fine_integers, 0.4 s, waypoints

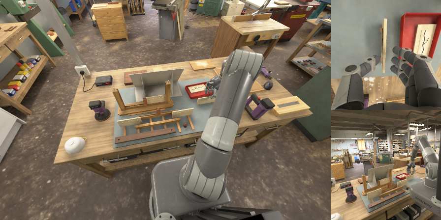R 633 -354 122, 11 9 -99, 99 0 11, 31, tips 0 -28 176, 30 26 178, 0 26 178, -30 26 178. Base. Head -11 53. Camera 13 142 847, 59 -11 -80, -19 -98 0
63283,-35385,12197,21987,22077,2193,3084,0,-2827,17598,3034,2589,17830,0,2586,17814,-3034,2576,17808,0,0,0,-1899,9297

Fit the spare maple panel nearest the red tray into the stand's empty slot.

63264,-35370,7214,21994,22058,2204,3125,0,-2867,17656,3034,2557,17862,0,2601,17848,-3034,2591,17842,1,0,-3,-1894,9295
